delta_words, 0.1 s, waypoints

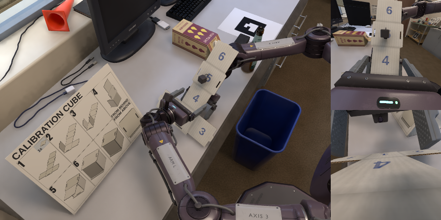R 98 903 609, -53 67 -52, -70 0 71, 110. L 93 804 603, 69 23 68, 70 0 -71, 100. Camera 926, -1 82 57, 100 1 0

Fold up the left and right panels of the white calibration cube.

R near 1 tipaway 0 L left 10 down 5 near 10 tipaway 0 close 40
